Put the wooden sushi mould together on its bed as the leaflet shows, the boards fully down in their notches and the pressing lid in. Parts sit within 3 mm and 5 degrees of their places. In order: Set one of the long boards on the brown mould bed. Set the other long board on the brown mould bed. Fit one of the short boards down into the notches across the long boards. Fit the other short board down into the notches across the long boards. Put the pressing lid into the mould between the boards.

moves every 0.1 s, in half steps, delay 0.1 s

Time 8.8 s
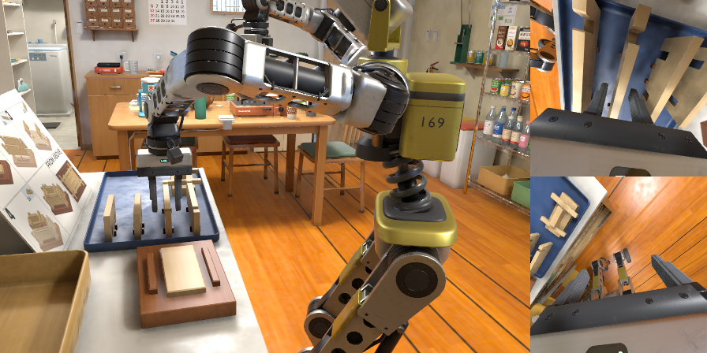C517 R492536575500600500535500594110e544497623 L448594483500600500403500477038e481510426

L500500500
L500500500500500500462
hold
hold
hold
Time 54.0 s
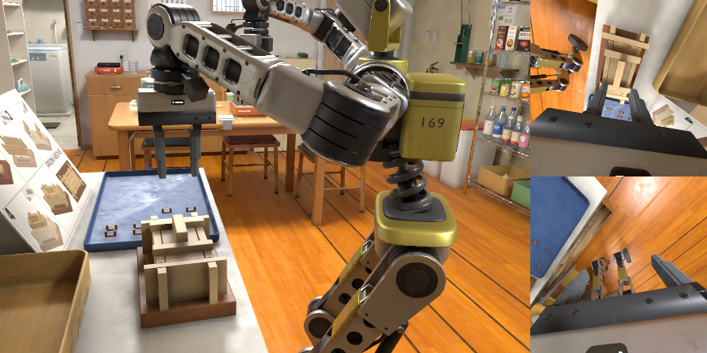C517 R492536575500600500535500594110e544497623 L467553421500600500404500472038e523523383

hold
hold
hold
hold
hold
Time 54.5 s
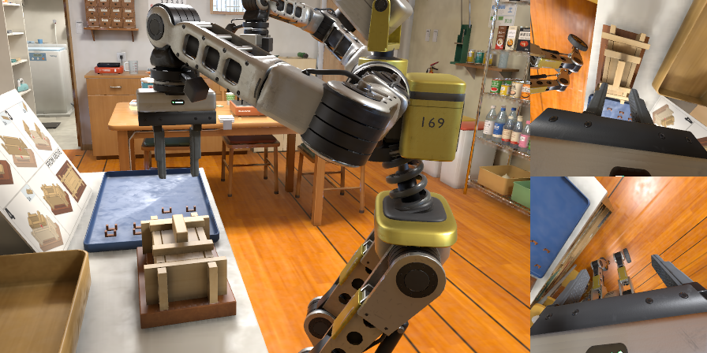C517 R492536575500600500535500594110e544497623 L467553421500600500404500472038e523523383

done
